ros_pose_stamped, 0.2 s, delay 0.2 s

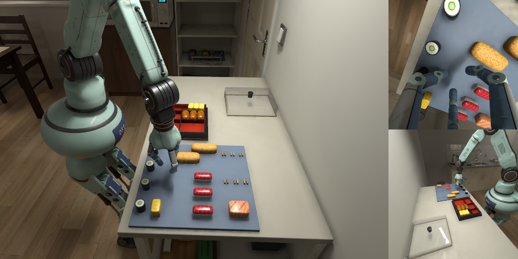R 319 -287 73, 0 1 -100, 100 2 0, 46, tips 0 -21 147, 31 18 147, -31 18 147. Base. Camera 424 -834 641, -2 79 -62, 100 3 0
pose: {position: {x: 0.3195, y: -0.2866, z: 0.0726}, orientation: {x: -0.701, y: -0.713, z: -0.001, w: 0.003}}
gripper: {position: 0.0456}
thumb: {thumb_x: 0.0000, thumb_y: -0.0211, thumb_z: 0.1472}
index: {index_x: 0.0310, index_y: 0.0176, index_z: 0.1469}
middle: {middle_x: -0.0309, middle_y: 0.0178, middle_z: 0.1466}
base: {forward: 0.0000, left: 0.0000, turn_left: 0.000}

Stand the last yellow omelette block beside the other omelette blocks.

pose: {position: {x: 0.3071, y: -0.3803, z: 0.0725}, orientation: {x: -0.698, y: -0.716, z: -0.001, w: 0.003}}
gripper: {position: 0.0455}
thumb: {thumb_x: 0.0000, thumb_y: -0.0207, thumb_z: 0.1471}
index: {index_x: 0.0311, index_y: 0.0176, index_z: 0.1468}
middle: {middle_x: -0.0310, middle_y: 0.0178, middle_z: 0.1466}
base: {forward: -0.0002, left: 0.0001, turn_left: 0.000}
